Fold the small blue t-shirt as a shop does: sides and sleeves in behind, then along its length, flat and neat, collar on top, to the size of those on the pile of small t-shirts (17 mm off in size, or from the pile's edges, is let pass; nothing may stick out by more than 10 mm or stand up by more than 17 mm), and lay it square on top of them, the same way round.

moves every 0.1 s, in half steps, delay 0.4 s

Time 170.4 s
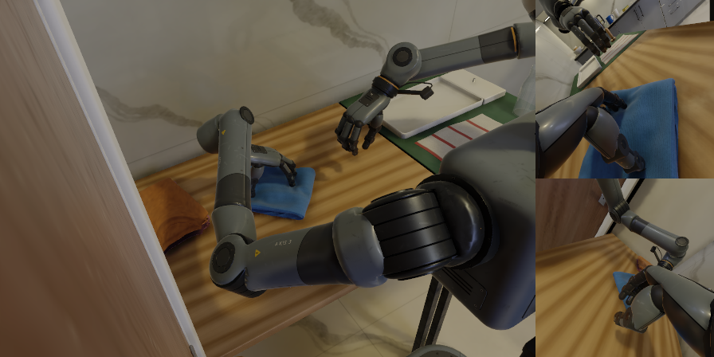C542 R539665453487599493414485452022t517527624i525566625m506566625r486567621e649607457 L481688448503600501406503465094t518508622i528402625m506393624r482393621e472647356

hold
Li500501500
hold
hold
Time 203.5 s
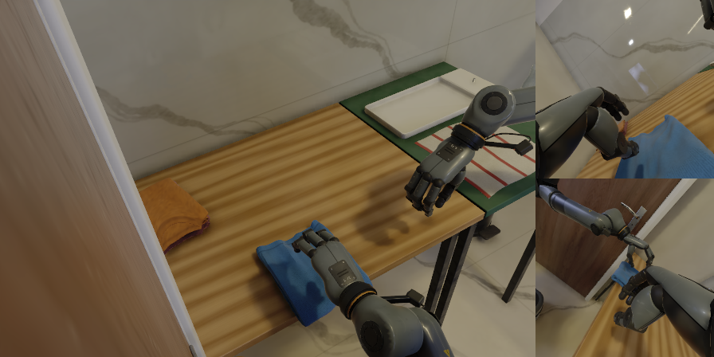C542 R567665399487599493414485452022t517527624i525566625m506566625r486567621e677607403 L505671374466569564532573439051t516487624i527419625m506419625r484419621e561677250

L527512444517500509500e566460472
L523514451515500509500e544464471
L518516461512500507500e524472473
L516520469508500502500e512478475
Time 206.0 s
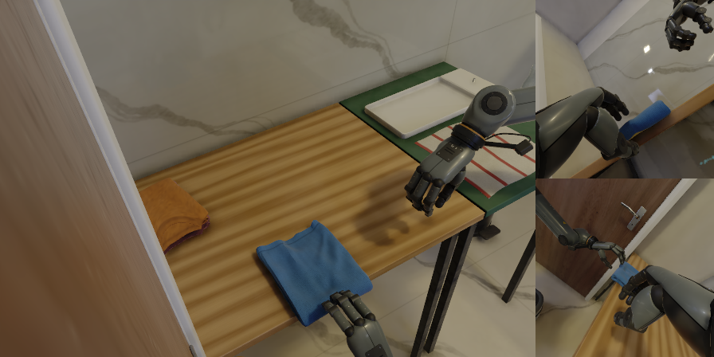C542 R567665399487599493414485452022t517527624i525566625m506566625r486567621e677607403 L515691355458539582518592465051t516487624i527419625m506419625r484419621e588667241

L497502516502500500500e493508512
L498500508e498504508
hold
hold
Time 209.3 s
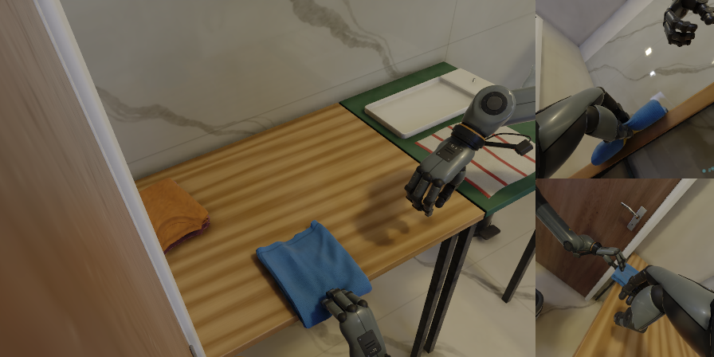C542 R567665399487599493414485452022t517527624i525566625m506566625r486567621e677607403 L513691362457536583517593468000t516461625i524445626m506446626r487452621e584671246

L500490500
L498480502
L498474504498500500500
L498470504
L496468506
L496468508498500498500
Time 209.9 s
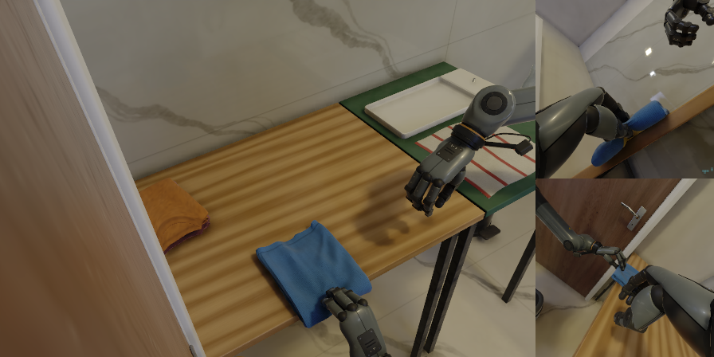C542 R567665399487599493414485452022t517527624i525566625m506566625r486567621e677607403 L513690363457536583517593468000t516461625i524445626m506446626r487452621e584671246

L493464512494500498500
L491460515492500498500
L489458521490500495500
L486456527490500493500
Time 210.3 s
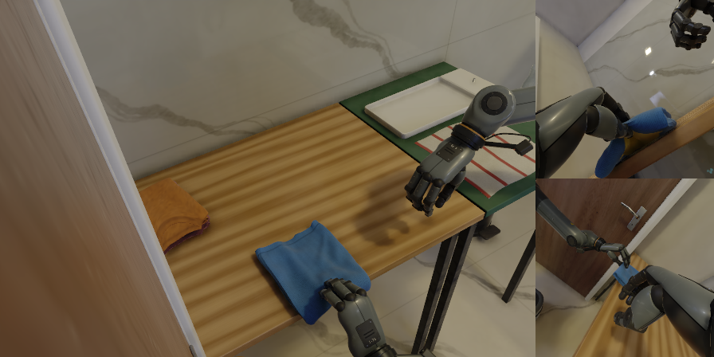C542 R567665399487599493414485452022t517527624i525566625m506566625r486567621e677607403 L512683364457537582517593467000t516461625i524445626m506446626r487453621e584671246

L484454531490500495500
L484454531490500495500
L484456531490500493500
L484456531488498493500e473522542
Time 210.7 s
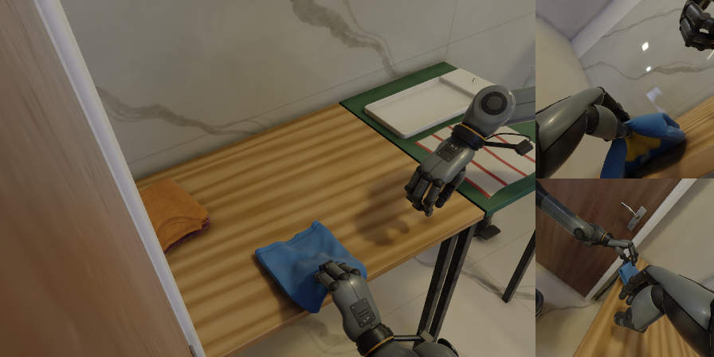C542 R567665399487599493414485452022t517527624i525566625m506566625r486567621e677607403 L510675368459544580520590461000t516461625i524445626m506446626r487453621e584672248

L484454533486498493500e459524544
L484456535486498493500e443522541
L482456537488498493500e425520540
L482458535488496493500e412516539
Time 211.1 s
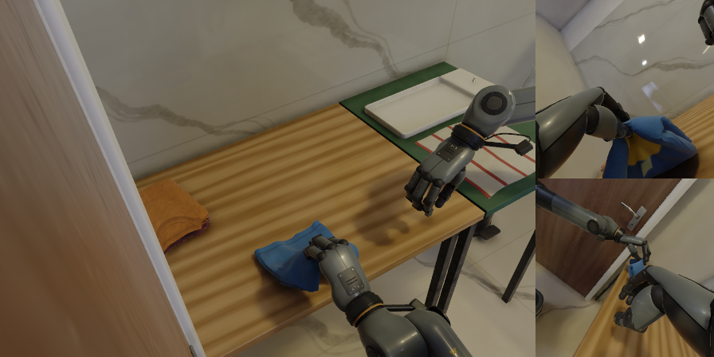C542 R567665399487599493414485452022t517527624i525566625m506566625r486567621e677607403 L507665376461552576524585454000t516461625i524445626m506446626r487453621e580676256

L484456535486496493500e399510540
L482456537486496493500e391500544
L480456535486496493500e397490550
L480454533486496493500e418486563
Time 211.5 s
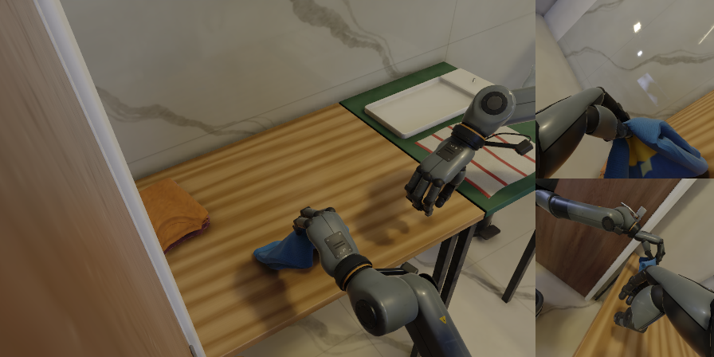C542 R567665399487599493414485452022t517527624i525566625m506566625r486567621e677607403 L503656383463562569530579446000t516461625i524445626m506446626r487453621e568681265

L482456531486496493500
L484460529486496493500
L485462523488498493500
L487464519492498496500
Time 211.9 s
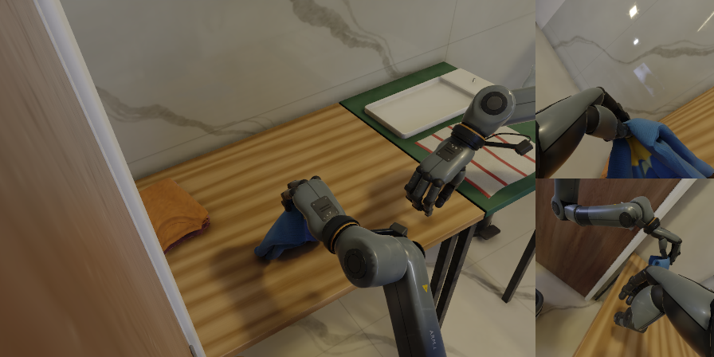C542 R567665399487599493414485452022t517527624i525566625m506566625r486567621e677607403 L498646391464570561536571439000t516461625i524445626m506446626r487453621e545682275

L489466517492498496500
L489468515492498496500
L489470515492498496500
L491472513492496496500
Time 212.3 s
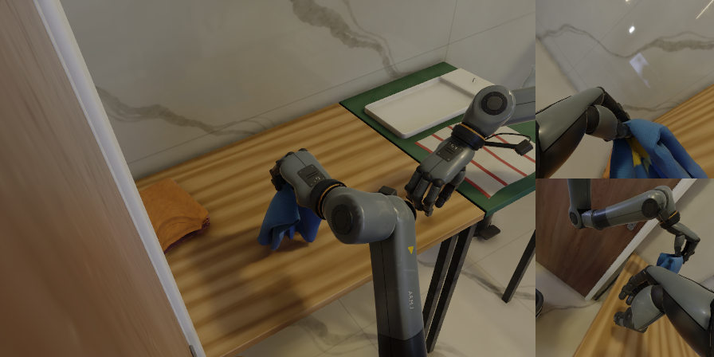C542 R567665399487599493414485452022t517527624i525566625m506566625r486567621e677607403 L494638397467578553541563434000t516461625i524445626m506446626r487453621e533678290

L493474512492496496500
L494476508492498496500
L496486504
L500494500498500498500
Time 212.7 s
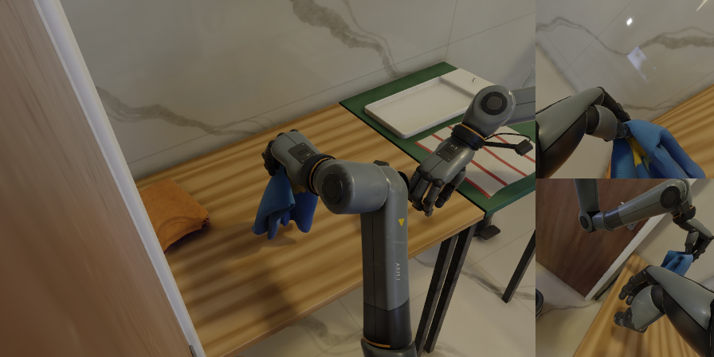C542 R567665399487599493414485452022t517527624i525566625m506566625r486567621e677607403 L491631400469582548545557431000t516461625i524445626m506446626r487453621e528673301

hold
hold
L500500500
hold
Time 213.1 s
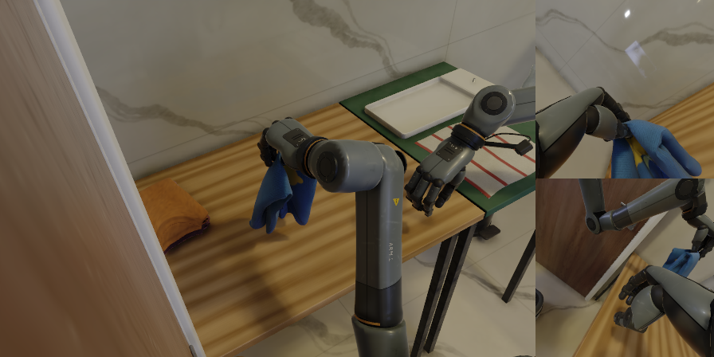C542 R567665399487599493414485452022t517527624i525566625m506566625r486567621e677607403 L490628402470585544547553430000t516461625i524445626m506446626r487453621e525669308

hold
hold
hold
hold
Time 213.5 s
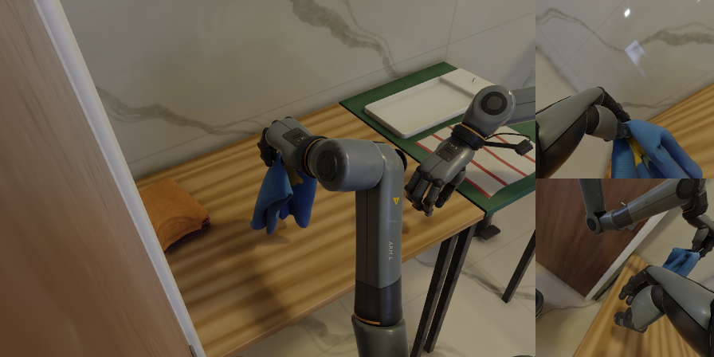C542 R567665399487599493414485452022t517527624i525566625m506566625r486567621e677607403 L490627402471585544548553430000t516461625i524445626m506446626r487453621e525668308

hold
hold
hold
hold
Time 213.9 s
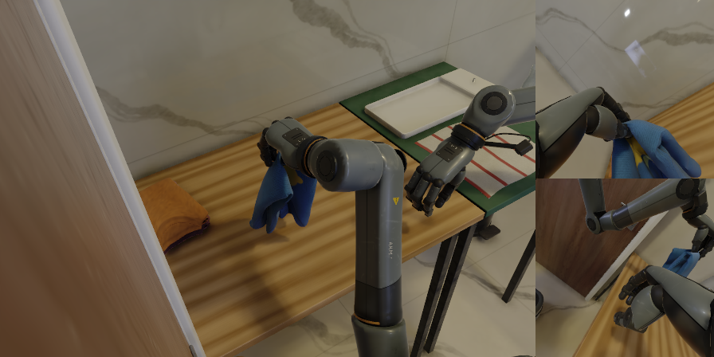C542 R567665399487599493414485452022t517527624i525566625m506566625r486567621e677607403 L490627402471585544548553430000t516461625i524445626m506446626r487453621e525668308

hold
hold
hold
hold
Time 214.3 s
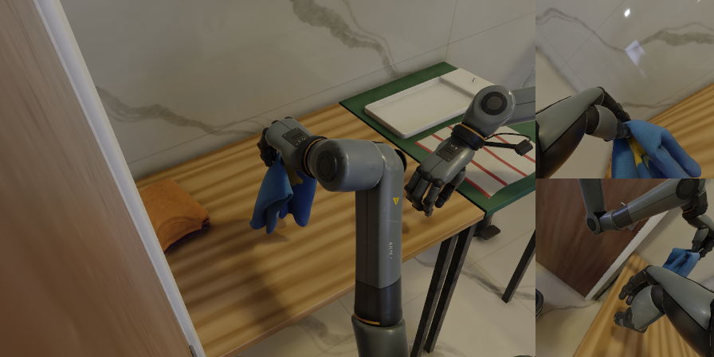C542 R567665399487599493414485452022t517527624i525566625m506566625r486567621e677607403 L490627402471585544548553430000t516461625i524445626m506446626r487453621e525668308

hold
hold
hold
hold
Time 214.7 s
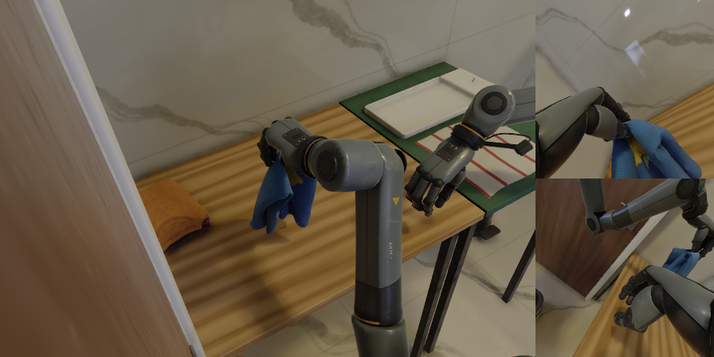C542 R567665399487599493414485452022t517527624i525566625m506566625r486567621e677607403 L490627402471585544548553430000t516461625i524445626m506446626r487453621e525668308

hold
hold
R500492500e500492500 L500492500e496492498
R500478500e500478500 L500476500e496476498
R500462498e500464500 L500462498e500462500
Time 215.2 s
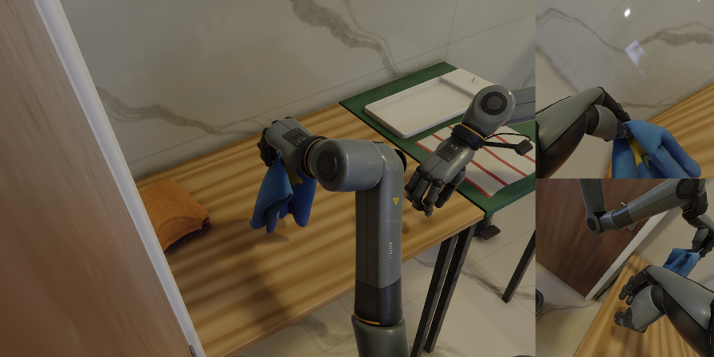C542 R567665399487599493414485452022t517527624i525566625m506566625r486567621e677607403 L490627402471585544548553430000t516461625i524445626m506446626r487453621e525668308

R500452498e500456500 L502452498e500456504
R500446500e500452500 L502446498e498454506
R500452500e500456500 L500452500e498456504
R500458500e500458500 L498458500e500458500
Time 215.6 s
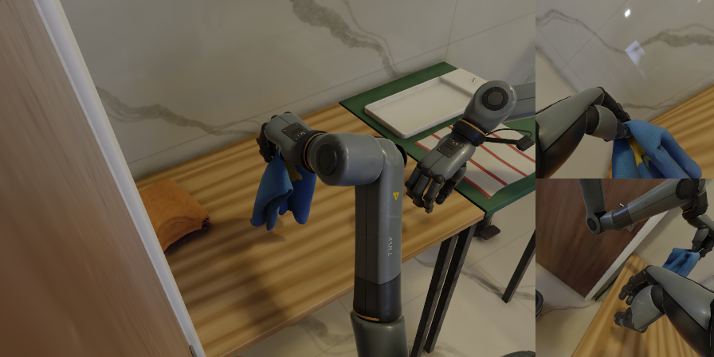C542 R567662400487599493414485452022t517527624i525566625m506566625r486567621e677604403 L490624402471585544548553430000t516461625i524445626m506446626r487453621e524666308

R500458500e500458500 L500458500e500458500
R500458500e500458500 L500458500e500458500
R500468498e500462500 L500466500e502464494
R500484498e500476500 L500482498e505476490
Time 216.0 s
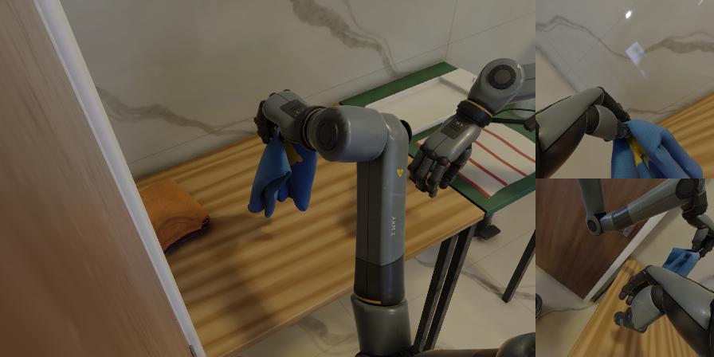C542 R567651399487599493413485452022t517527624i525566625m506566625r486567621e677594403 L490613402471585544548553430000t516461625i524445626m506446626r487453621e524656309

hold
hold
hold
hold
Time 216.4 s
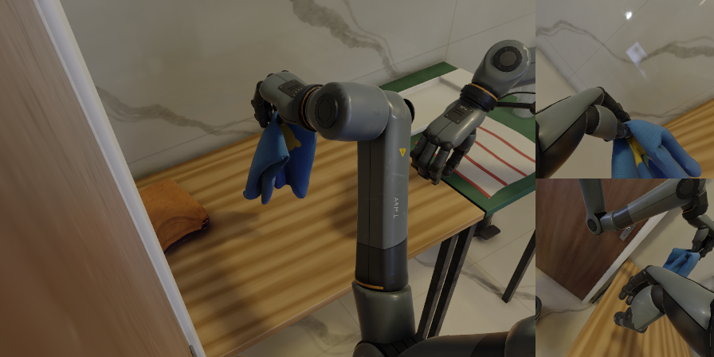C542 R567643399487599493414485452022t517527624i525566625m506566625r486567621e677585403 L490605402471585544548553430000t516461625i524445626m506446626r487453621e524647309

R502498500
hold
B502500500
B511500500
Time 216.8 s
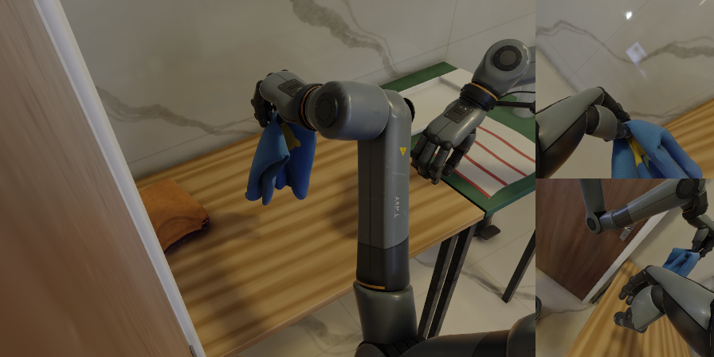C542 R567643399487599493414485452022t517527624i525566625m506566625r486567621e677584403 L490605402471585544548552430000t516461625i524445626m506446626r487453621e525646308

L500500502 B523500500
B535500500
B545500500
B552500500
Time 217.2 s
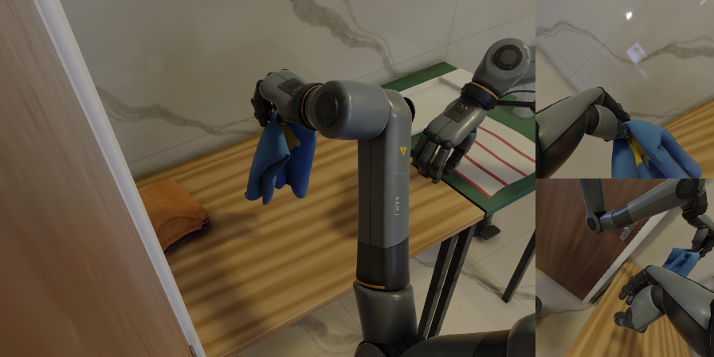C542 R567642400487599493414485452022t517527624i525566625m506566625r486567621e677584404 L490605402471585544548553430000t516461625i524445626m506446626r487453621e524646308

B557500499
B559500499
B559500500
B555500500
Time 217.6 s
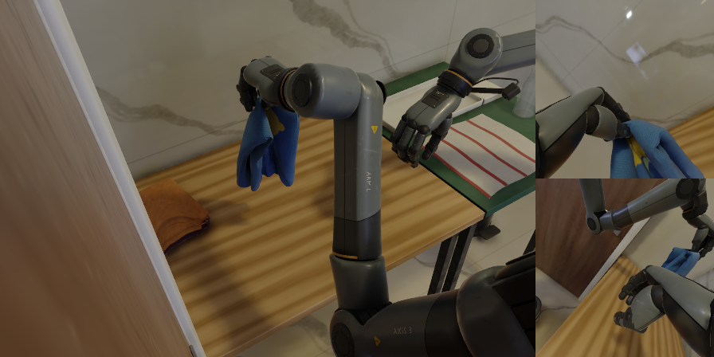C542 R559643415487599493414485452022t517527624i525566625m506566625r486567621e671584416 L482605417471585544548553430000t516461625i524445626m506446626r487453621e518646321

B549500500
B539500500
B529500500
B517500500
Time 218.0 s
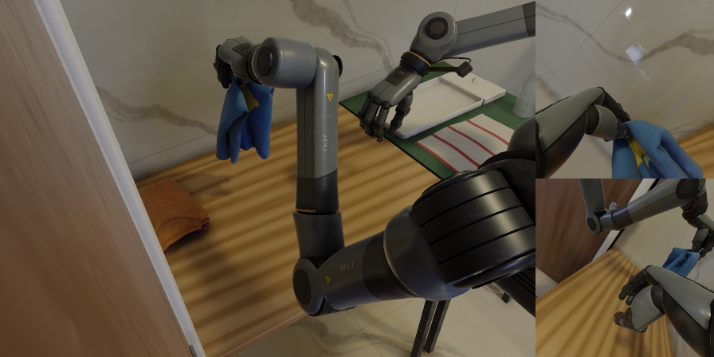C542 R547643438487599493413485452022t517527624i525566625m506566625r486567621e659584439 L470605440471585544548552430000t516461625i524445626m506446626r487453621e506646344

hold
hold
hold
hold
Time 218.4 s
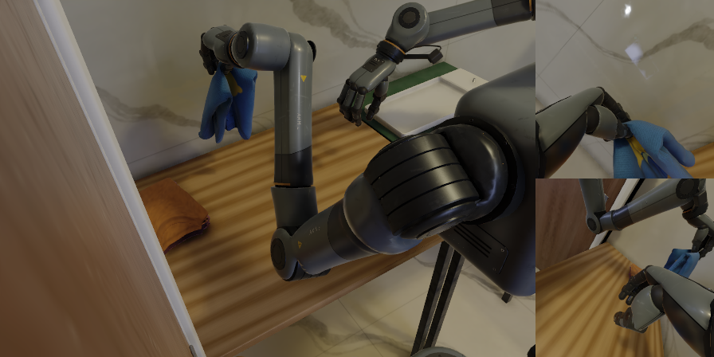C542 R540643453487599492413485452022t517527624i525566625m506566625r486567621e650584455 L463605455471585543548552429000t516461625i524445626m506446626r487453621e498646360

hold
hold
hold
hold
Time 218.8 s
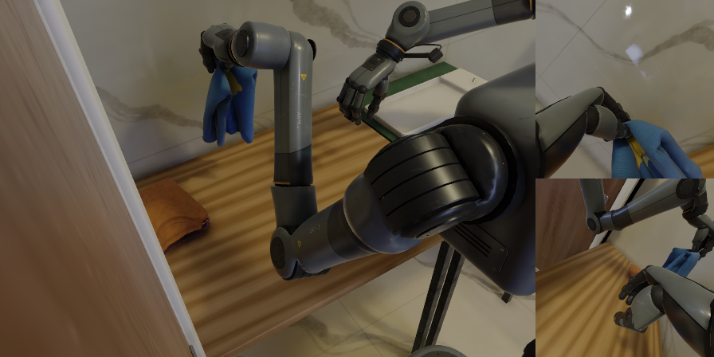C542 R540642452487599493413485452022t517527624i525566625m506566625r486567621e650584456 L463604454471585544548553430000t516461625i524445626m506446626r487453621e497646361

hold
hold
hold
hold
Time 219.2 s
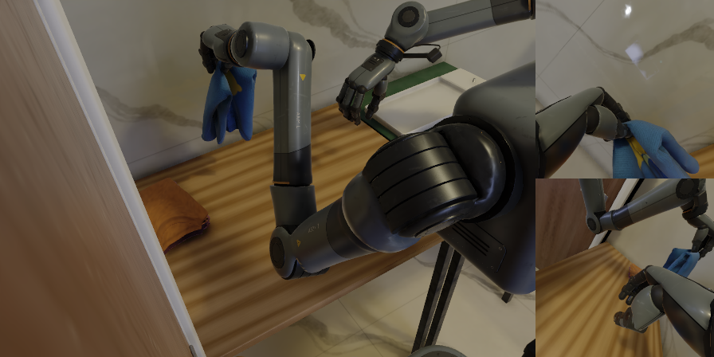C542 R540643453487599493413485452022t517527624i525566625m506566625r486567621e650584456 L463605455471585544548553430000t516461625i524445626m506446626r487453621e497646361

hold
hold
hold
hold
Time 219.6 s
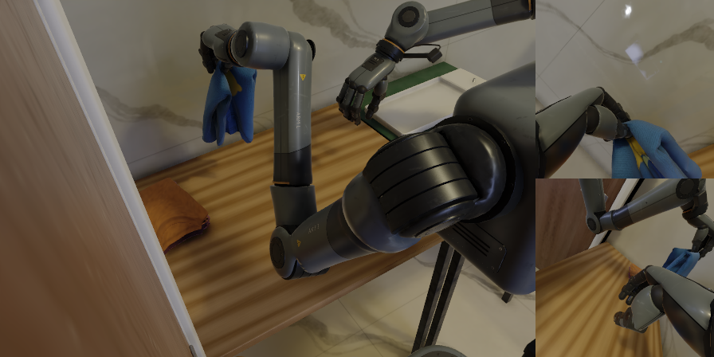C542 R540643453487599493413485452022t517527624i525566625m506566625r486567621e650584456 L463605455471585544548553430000t516461625i524445626m506446626r487453621e497646361

hold
hold
hold
hold
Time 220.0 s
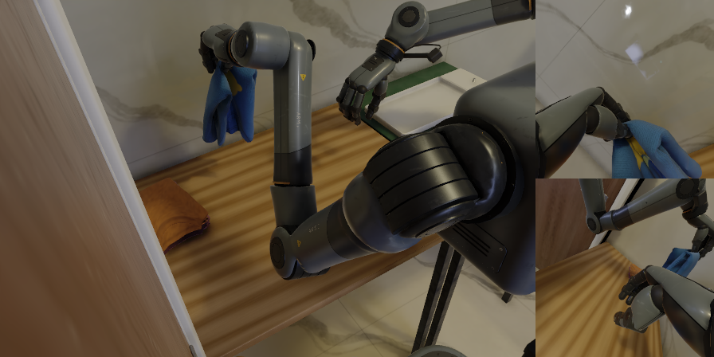C542 R540643452487599493413485452022t517527624i525566625m506566625r486567621e650584456 L463605455471585544548553430000t516461625i524445626m506446626r487453621e497646361

hold
hold
hold
hold
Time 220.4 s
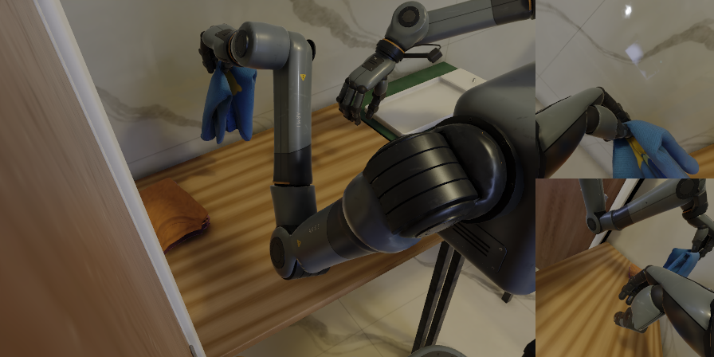C542 R540643452487599493413485452022t517527624i525566625m506566625r486567621e650584456 L463605455471585544548553430000t516461625i524445626m506446626r487453621e497646361

hold
hold
hold
hold
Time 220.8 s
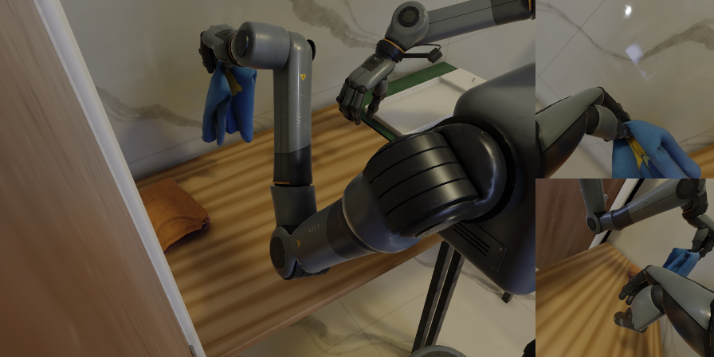C542 R540643452487599493413485452022t517527624i525566625m506566625r486567621e650584456 L463605455471585544548553430000t516461625i524445626m506446626r487453621e497646361

hold
hold
hold
hold
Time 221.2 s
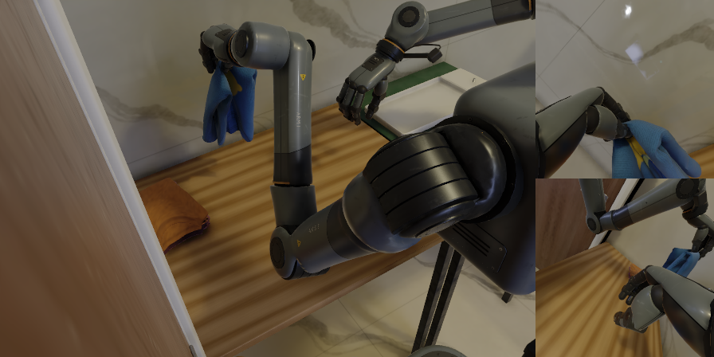C542 R540643452487599493413485452022t517527624i525566625m506566625r486567621e650584456 L463605455471585544548553430000t516461625i524445626m506446626r487453621e497646361

hold
hold
hold
hold
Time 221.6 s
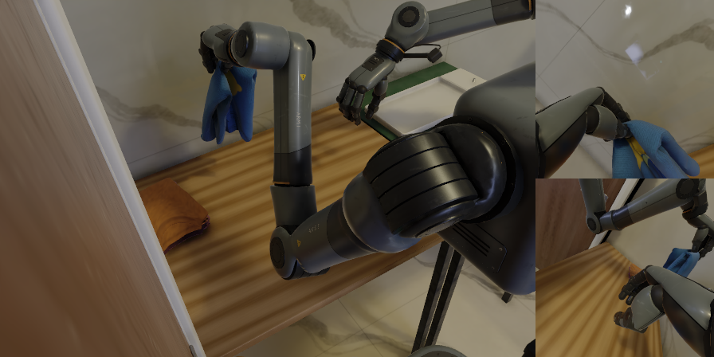C542 R540643452487599493413485452022t517527624i525566625m506566625r486567621e650584456 L463605455471585544548553430000t516461625i524445626m506446626r487453621e497646361

hold
hold
hold
L494502494498500498500
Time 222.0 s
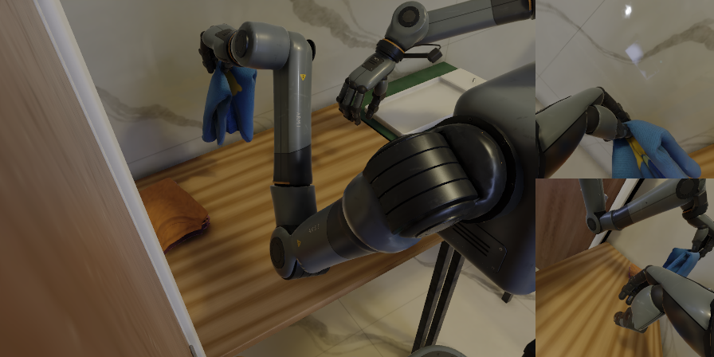C542 R540643452487599493413485452022t517527624i525566625m506566625r486567621e650584456 L463605455471585544548553430000t516461625i524445626m506446626r487453621e497646361

L487504487494500496500
L481506483494500496500
L479508481494500496500
L477508479492498496500
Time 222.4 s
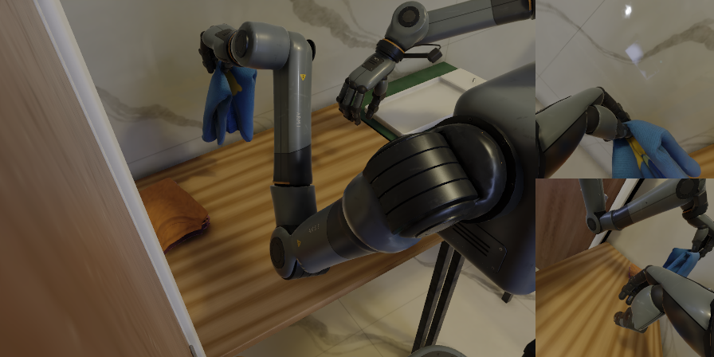C542 R540643453487599493413485452022t517527624i525566625m506566625r486567621e650584456 L463605455471585544548552429000t516461625i524445626m506446626r487453621e497646361

L475508476490498493500
L473510476490500493500
L471510474490500493500
L470512472488498493500
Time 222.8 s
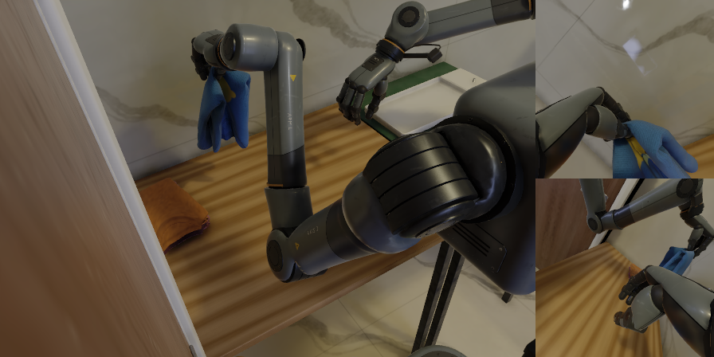C542 R540643452487599493413485452022t517527624i525566625m506566625r486567621e650584456 L459607451474588539550547427000t516461625i524445626m506446626r487453621e496646360

L470512472488498493500
L470512472488500493500
L468512472488500493500
L466512470489498491500
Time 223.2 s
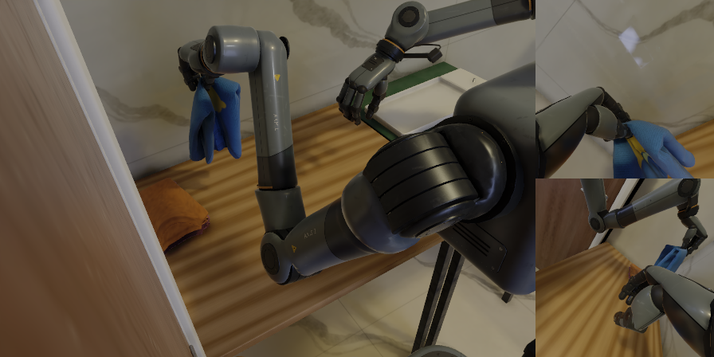C542 R540643453487599493413485452022t517527624i525566625m506566625r486567621e650584456 L453609445478592533553539424000t516461625i524445626m506446626r487453621e493645359

L466512470489498491500
L468512470488498493500
L468512470488498493500
L466514470489498491500
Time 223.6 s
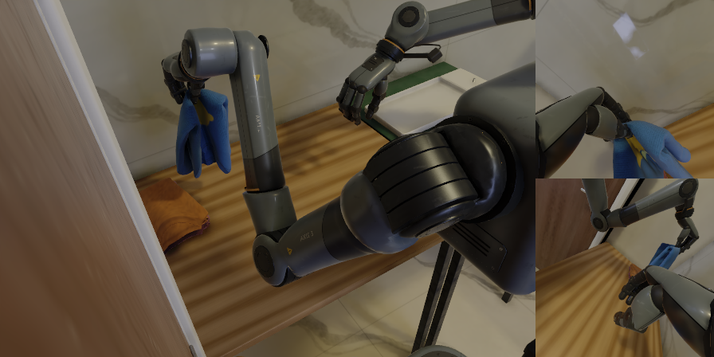C542 R540643452487599493413485452022t517527624i525566625m506566625r486567621e650584456 L446612438484596524555529422000t516461625i524445626m506446626r487453621e490643358

L468512472489500491500
L468512472488500493500
L468512472488498493500
L469512474490498493500
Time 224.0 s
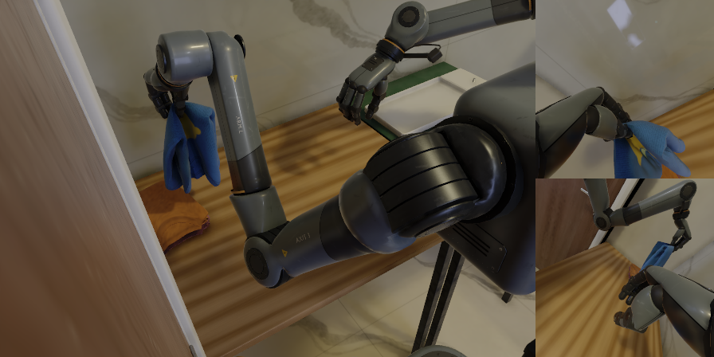C542 R540643452487599493413485452022t517527624i525566625m506566625r486567621e650584456 L438615431489598516558519421000t516461625i524445626m506446626r487453621e487641356

L471510474490500493500
L473510476490500493500
L475510478490498493500
L477508479492498496500
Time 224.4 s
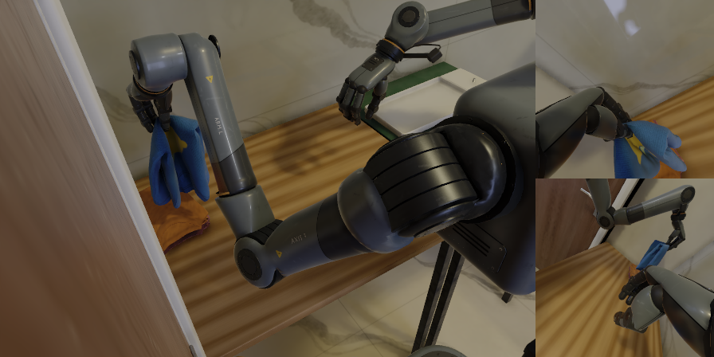C542 R540643452487599493413485452022t517527624i525566625m506566625r486567621e650584456 L431618425495600507559508420000t516461625i524445626m506446626r487453621e484639355

L479508481492500496500
L481508483492500496500
L483506485494500498500
L490502491
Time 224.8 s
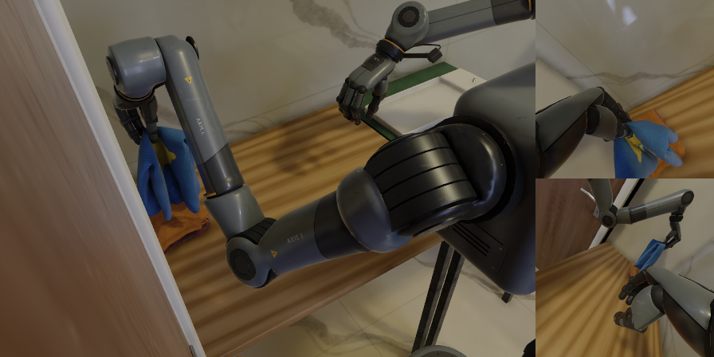C542 R540643452487599493413485452022t517527624i525566625m506566625r486567621e650584456 L426621419501600500560500420000t516461625i524445626m506446626r487453621e481636354

hold
hold
hold
hold
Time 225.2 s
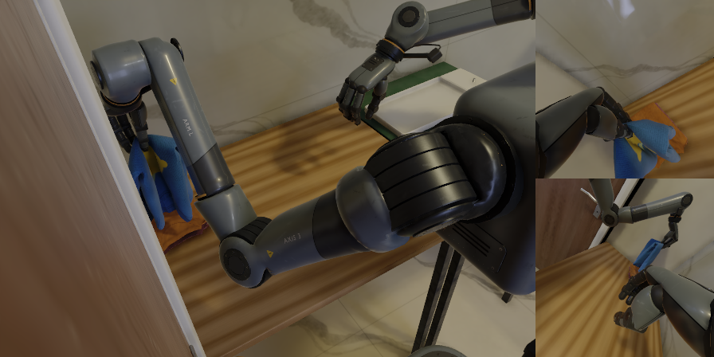C542 R540643452487599493413485452022t517527624i525566625m506566625r486567621e650584456 L422622415503600496560495420000t516461625i524445626m506446626r487453621e479635353

hold
hold
L500500498500500498500
hold
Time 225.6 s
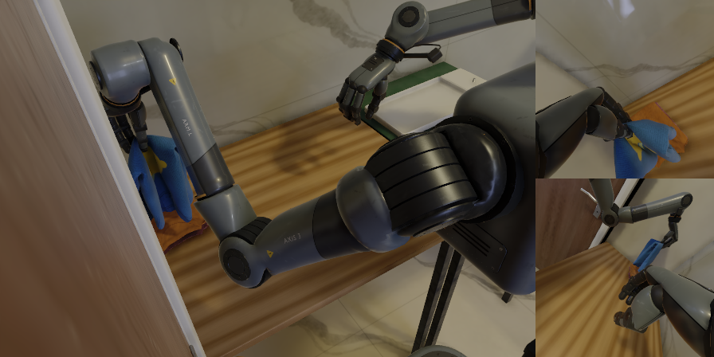C542 R540643452487599493413485452022t517527624i525566625m506566625r486567621e650584456 L422622415503600496560495420000t516461625i524445626m506446626r487453621e478634353

hold
hold
hold
hold
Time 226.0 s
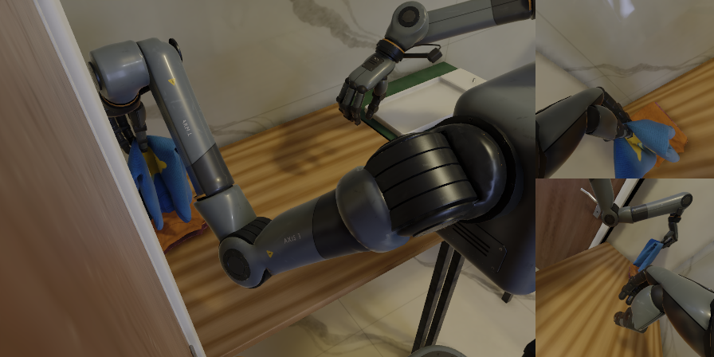C542 R540643452487599493413485452022t517527624i525566625m506566625r486567621e650584456 L422622415504600496560494420000t516461625i524445626m506446626r487453621e478634353

hold
hold
hold
hold
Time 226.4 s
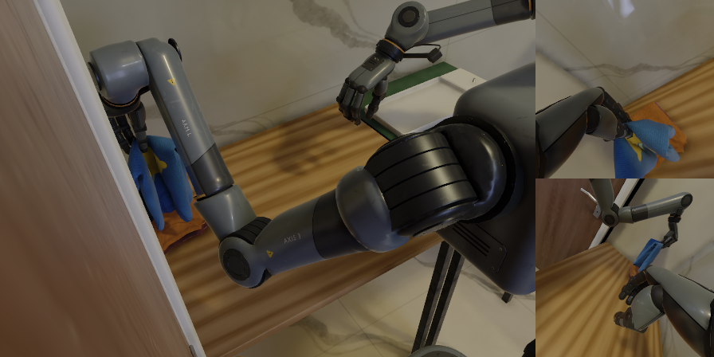C542 R540643452487599493413485452022t517527624i525566625m506566625r486567621e650584456 L422622415504600496560494420000t516461625i524445626m506446626r487453621e478634353

hold
hold
hold
hold
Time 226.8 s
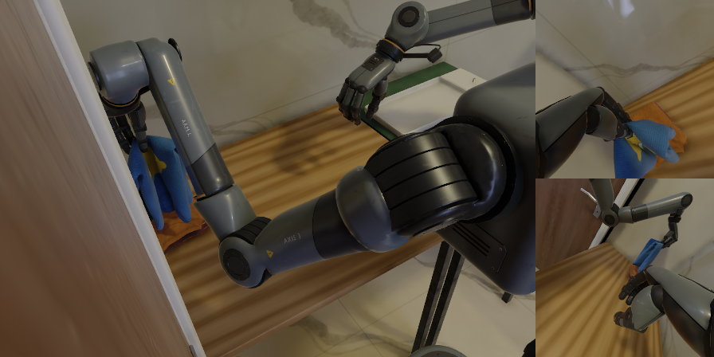C542 R540643452487599493413485452022t517527624i525566625m506566625r486567621e650584456 L422622415504600496560494420000t516461625i524445626m506446626r487453621e478634353

hold
L511500489502500502500
L519502477504498504500
L522504473504498504500
